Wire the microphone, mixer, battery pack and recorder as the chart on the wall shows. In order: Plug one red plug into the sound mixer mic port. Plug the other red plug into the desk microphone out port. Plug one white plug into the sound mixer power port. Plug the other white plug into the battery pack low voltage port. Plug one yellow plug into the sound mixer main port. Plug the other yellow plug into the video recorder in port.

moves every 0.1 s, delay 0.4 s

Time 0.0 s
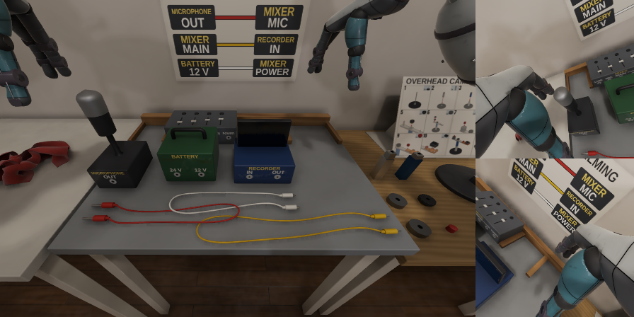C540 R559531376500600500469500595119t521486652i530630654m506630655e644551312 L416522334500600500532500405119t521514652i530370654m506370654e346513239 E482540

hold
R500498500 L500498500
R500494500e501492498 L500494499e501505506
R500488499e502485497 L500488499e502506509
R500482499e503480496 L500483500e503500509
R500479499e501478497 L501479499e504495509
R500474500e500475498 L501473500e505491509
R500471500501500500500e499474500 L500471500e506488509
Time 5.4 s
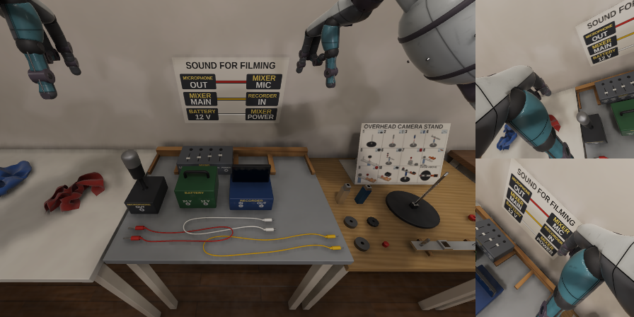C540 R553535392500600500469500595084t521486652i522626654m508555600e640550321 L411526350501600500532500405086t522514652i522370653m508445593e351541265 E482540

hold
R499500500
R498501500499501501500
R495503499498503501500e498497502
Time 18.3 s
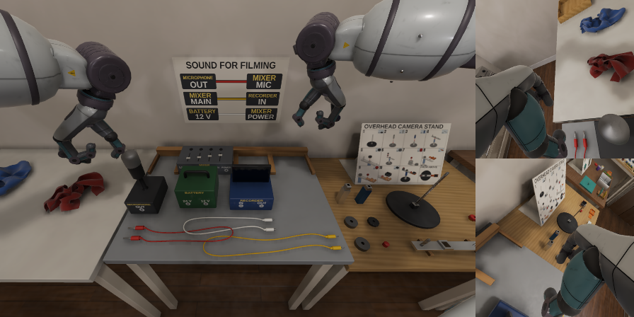C540 R559573385474597498596526506029t524523636i525590636m509554593e638510318 L408583355507600495592496538027t524477636i525414635m508445593e375494281 E482540

Rt500501500i500497500 L538520536497508506500t500498500i500501500
Rt500501500 L537524534498508506500t500498500e552519534
Rt500502500 L537526533498508506500t500496500
Rt500500499i500499499 L536527532499508505500t500499499i500503499m500500499
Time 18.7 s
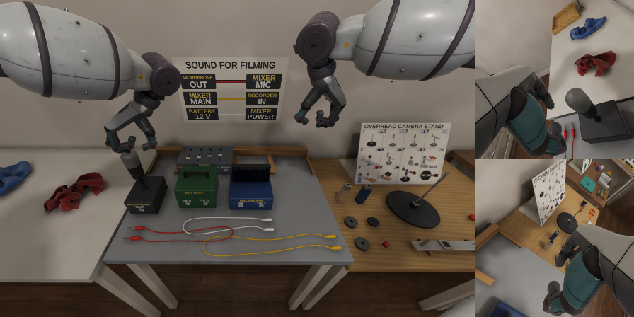C540 R559573385474597498596526506015t524532634i526582635m509554593e638510318 L424588371497599487595506530015t524468633i526420635m508445593e396500300 E482540

Rt501503498i501496498m500500498 L535530530500508505500t500499500i500501500
Rt500502500i500500499m500500499 L534532530500509504500i500501500e539540520
Rt500502500i500498500m500500499 L534533529501509504500t500499500i500499500e531553517
Ri500502501m500500501 L531534527501509504500t500499500i500499500m500500501e527559513
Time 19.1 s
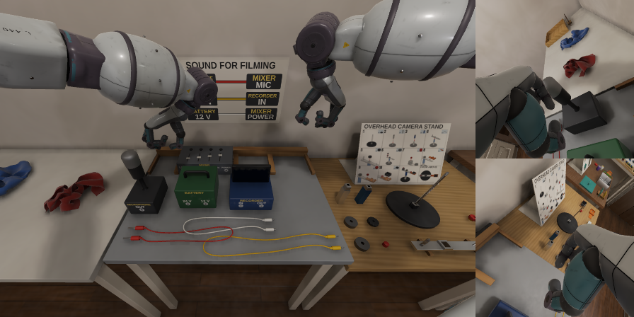C540 R559574385474597499596526506012t524535634i526580635m509554593e638510319 L439598386488598483597515518012t524465633i526420635m508445593e418510314 E482540

L529533525501508504500e528557508
Ri500502501 L523532520501507503500e525551505
L517530514502505503500e520544502
L509525508502503502500e510534499
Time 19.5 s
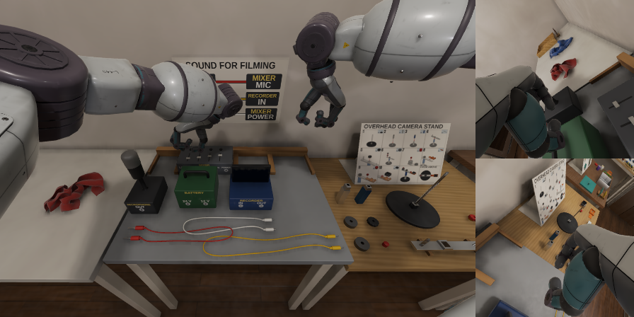C540 R559574385474597498596526506009t524537633i526578634m509554592e638510318 L453612398480596483598521506010t524464633i526421635m508445592e433530321 E482540

L502520503e502526498
L498512501e497515498
hold
L499500500
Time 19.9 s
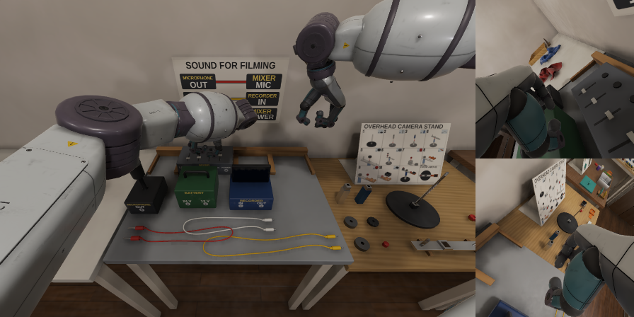C540 R559574385474597498596526506010t524537633i526580635m509554593e638510318 L462624406475595485597525498010t524464633i526420635m508445593e443549323 E482540

hold
hold
hold
L498506499e497509498
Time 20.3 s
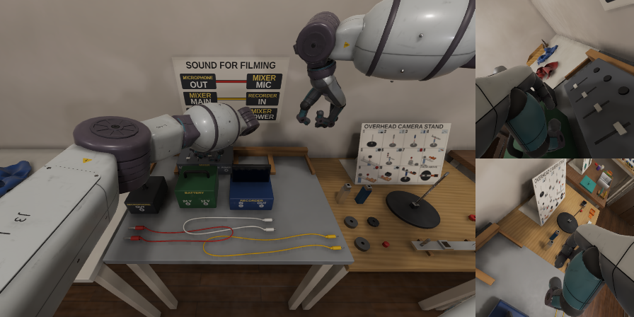C540 R559573385474597498596526506010t524537633i526580636m509554593e638510318 L463628406474596486597526497010t524464633i526420635m508445593e443552322 E482540

L497512499e496517497
L496516499e495522495
L496516499e496521496
L497516499e499516497
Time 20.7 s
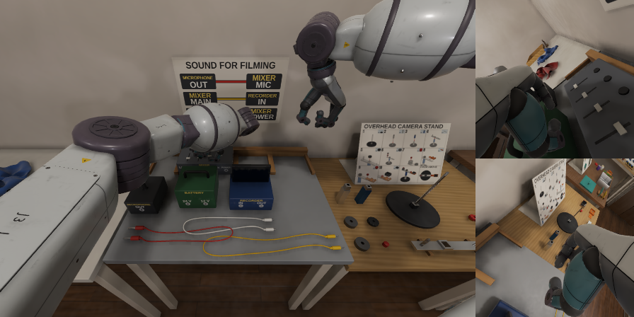C540 R559573385474597498596526506010t524537633i526580636m509554593e638510318 L462628406474596486597526497010t524464633i526420635m508445593e442553322 E482540

L499518499
L500517500
L500517501
L500518500
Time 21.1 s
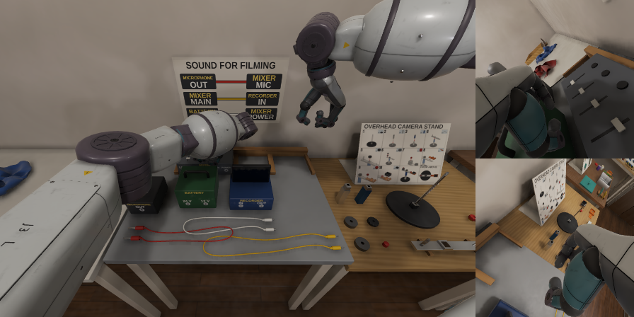C540 R559574385474597498596526506010t524537633i526580636m509554593e638510318 L461635406474596486597526497010t524464633i526420635m508445593e441562321 E482540

L501517499
L501510496
L500503491
L499500488
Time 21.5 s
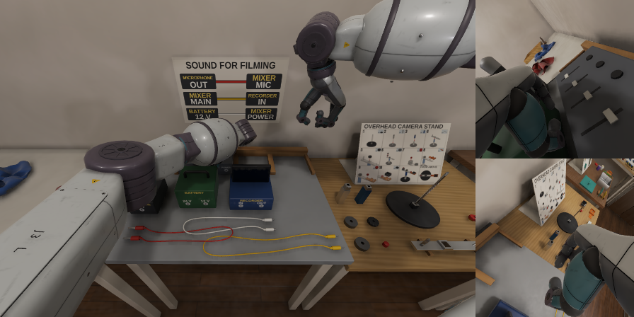C540 R559573385474597498596526506010t524537633i526580636m509554593e638510318 L460642406474595486597526498010t524464633i526420635m508445593e444566320 E482540

L500501486
L500500484m501500500
L500500482
L500500482
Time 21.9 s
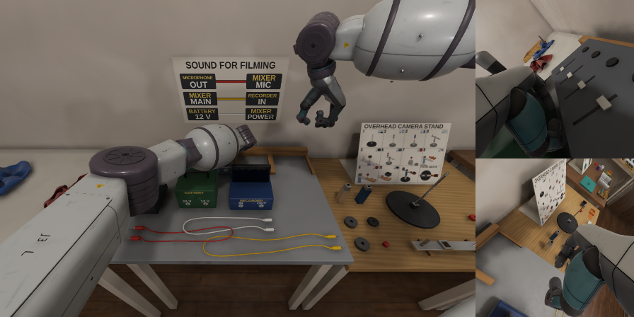C540 R559574385474597498596526506010t524537633i526580636m509554593e638510318 L460646404474595486596526497010t524464633i526420635m508446593e442567319 E482540

L501500483
L500500484e485495498
L500500484e487492499
L501500487
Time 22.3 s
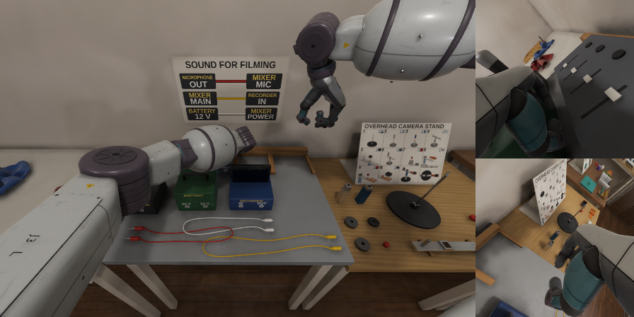C540 R559574385474597498596526506010t524537633i526580636m509554593e638510318 L461646399474595484596526496010t524464633i526420635m508445593e437567319 E482540

L501500490
hold
Lm501501500
hold
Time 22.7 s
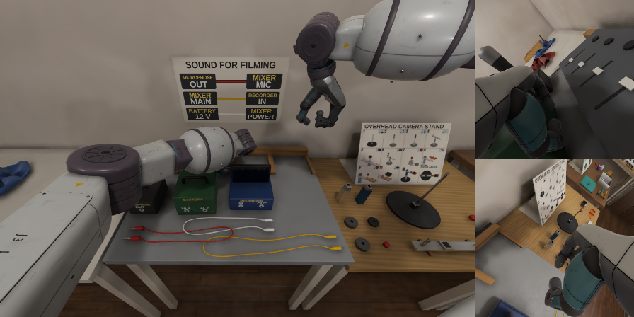C540 R559574385474597498596526506010t524537633i526580636m509554593e638510318 L460646395474595484596526496010t524464633i526420635m508446593e434565318 E482540

hold
L500500493
L500500490e492498499
L501501489e492497499
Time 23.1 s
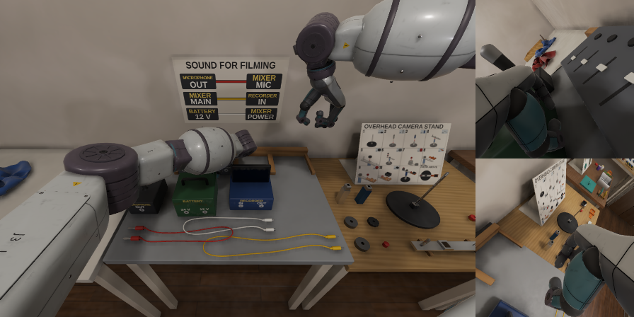C540 R559574385474597498596526506010t524537633i526580636m509554593e638510318 L461646395474595484597526496010t524464633i526420635m509446593e434565319 E482540

hold
Lm500499500
hold
hold
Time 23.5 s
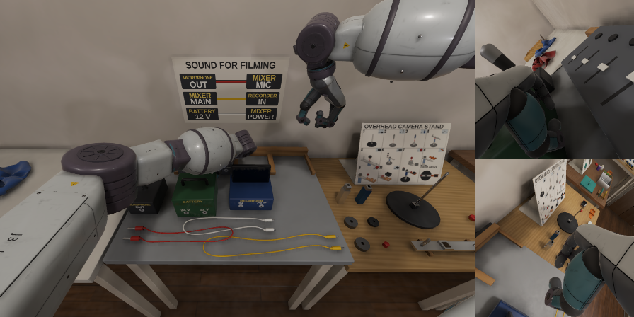C540 R559574385474597498596526506010t524537633i526580636m509554593e638510318 L460646394474595484597526496010t524464633i526420635m509446593e433564318 E482540

L500499495
L500490497
L500478500e495481502
L498463501e494465504
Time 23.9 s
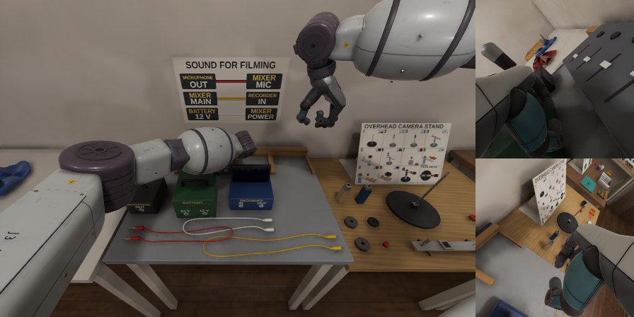C540 R559574385474597498596526506010t524537633i526580636m509554593e638510318 L461646393474595484597526496010t524464633i526420635m508445593e433563319 E482540

L495455500502498500500e492456503
L490452496501496499500e488451502
L485450493501494499500e485447499
L481449490501493499500e483445496
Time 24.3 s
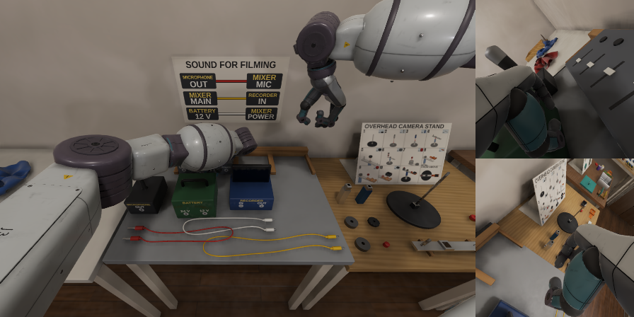C540 R559573385474597498596526506010t524537633i526580636m509554593e638510318 L460638394474595485597526497010t524464633i526420635m509445593e431556320 E482540

L480449487500493499500e483446493
L478451483500493499500e480451490
L476453481500493498500e478450486
L470457478500492497500e476446481
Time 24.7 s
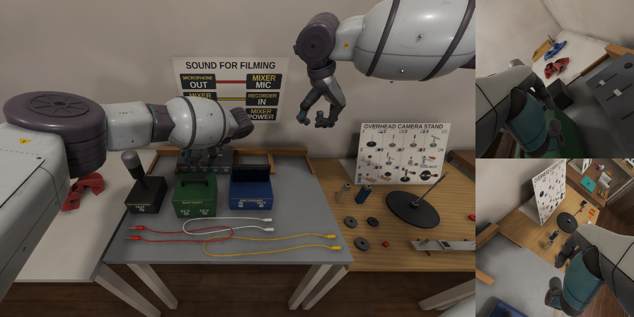C540 R559574385474597498596526506010t524537633i526580636m509554593e638510318 L455617391476596487597525504010t524464633i526420635m509445593e425535320 E482540

L464464476501491496500e475445477
L459470474501491495500e467456474
L457475472501492494500e458469471
Re500497499 L454482470502492494500e458469466
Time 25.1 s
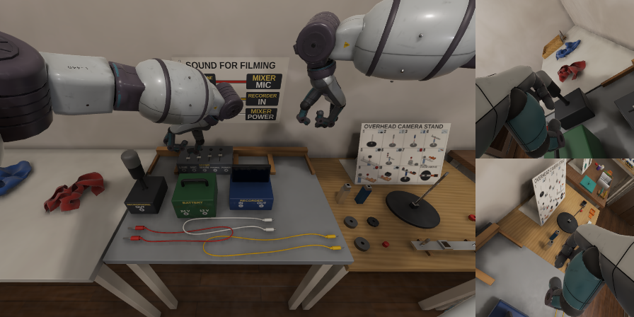C540 R559574385474597498596526506010t524537633i526580636m509554593e638510318 L445598383480597486597522514010t524464633i526420635m509445593e415513314 E482540

L452484470503492494500e458471463
Re500504501 L452492468502493493500e453485462
L453491469503493493500
L452496469503493493500
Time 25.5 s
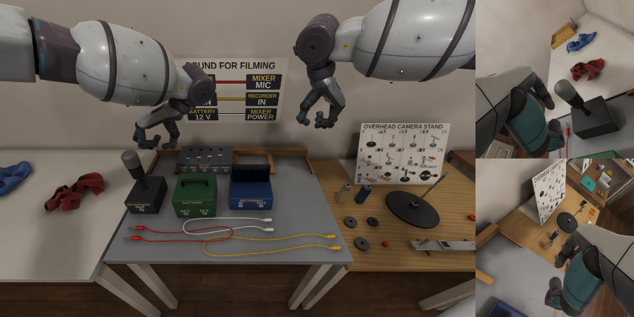C540 R559574385474597499596526506010t524537633i526580636m509554593e638510318 L428588372489599488596514526010t524464633i526420635m509445593e400496301 E482540

L451497469503493493500
L452498469504494493500e455501452
L453497468504494494500e458503450
L454495468504494494500e456512446
